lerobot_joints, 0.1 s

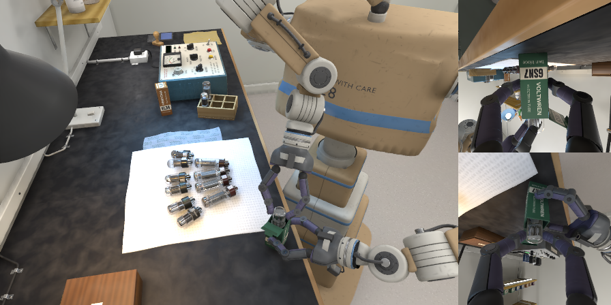R joints 127 -9 -118 115 -59 -18 110, 424 -22 924, 61 13 -78, -21 98 0, 25, tips 0 -21 146, 0 20 146. L joints 68 29 -93 82 -18 28 -35, 429 -16 849, 0 -94 -34, 100 0 0, 36, tips 0 26 146, 0 -27 146. Torso joints 434. Camera 812 104 1468, -61 -41 -68, -54 84 -2
{"right_j1.pos": 127.1, "right_j2.pos": -9.2, "right_j3.pos": -118.3, "right_j4.pos": 115.3, "right_j5.pos": -58.9, "right_j6.pos": -18.3, "right_j7.pos": 110.5, "right_grip.pos": 19, "right_thumb_x.pos": 0.0, "right_thumb_y.pos": -21.3, "right_thumb_z.pos": 145.6, "right_index_x.pos": 0.0, "right_index_y.pos": 19.9, "right_index_z.pos": 145.9, "left_j1.pos": 68.3, "left_j2.pos": 29.0, "left_j3.pos": -92.9, "left_j4.pos": 81.6, "left_j5.pos": -17.5, "left_j6.pos": 27.8, "left_j7.pos": -34.9, "left_grip.pos": 29, "left_thumb_x.pos": 0.0, "left_thumb_y.pos": 26.5, "left_thumb_z.pos": 145.6, "left_index_x.pos": 0.0, "left_index_y.pos": -26.6, "left_index_z.pos": 146.4, "t1.pos": 434.3}

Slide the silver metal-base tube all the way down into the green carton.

{"right_j1.pos": 126.4, "right_j2.pos": -9.6, "right_j3.pos": -118.7, "right_j4.pos": 115.3, "right_j5.pos": -58.9, "right_j6.pos": -19.1, "right_j7.pos": 110.8, "right_grip.pos": 8, "right_thumb_x.pos": 0.0, "right_thumb_y.pos": -13.2, "right_thumb_z.pos": 143.0, "right_index_x.pos": 0.0, "right_index_y.pos": 8.5, "right_index_z.pos": 142.4, "left_j1.pos": 68.3, "left_j2.pos": 29.1, "left_j3.pos": -93.0, "left_j4.pos": 81.5, "left_j5.pos": -17.5, "left_j6.pos": 27.8, "left_j7.pos": -35.0, "left_grip.pos": 17, "left_thumb_x.pos": 0.0, "left_thumb_y.pos": 21.2, "left_thumb_z.pos": 144.3, "left_index_x.pos": 0.0, "left_index_y.pos": -19.2, "left_index_z.pos": 144.2, "t1.pos": 434.2}
